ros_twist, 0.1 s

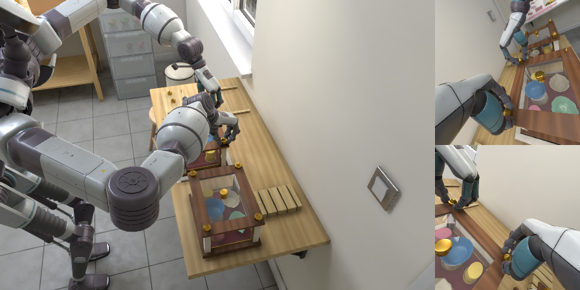R 749 -118 168, 0 0 -100, 96 27 0, 15, tips 21 40 152, 34 76 154, 8 74 154. L 747 113 168, 1 -1 -100, -58 82 -1, 15, tips 21 -40 153, 33 -74 154, 8 -76 154. Base. Camera 474 -1040 1067, 19 69 -70, 97 -25 1

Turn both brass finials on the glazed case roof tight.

right_twist: {linear: {x: -0.002, y: 0.005, z: -0.001}, angular: {x: -0.01, y: -0.01, z: -1.05}}
right_gripper: {position: 0.000}
right_thumb: {thumb_x: 0.000, thumb_y: 0.000, thumb_z: 0.000}
right_index: {index_x: 0.000, index_y: 0.000, index_z: 0.000}
right_middle: {middle_x: 0.000, middle_y: 0.000, middle_z: 0.000}
left_twist: {linear: {x: 0.000, y: 0.000, z: 0.000}, angular: {x: 0.09, y: 0.05, z: -1.13}}
left_gripper: {position: 0.001}
left_thumb: {thumb_x: 0.000, thumb_y: 0.000, thumb_z: 0.000}
left_index: {index_x: 0.000, index_y: 0.000, index_z: 0.000}
left_middle: {middle_x: 0.000, middle_y: 0.000, middle_z: 0.000}
cmd_vel: {linear: {x: 0.000, y: 0.000}, angular: {z: 0.00}}
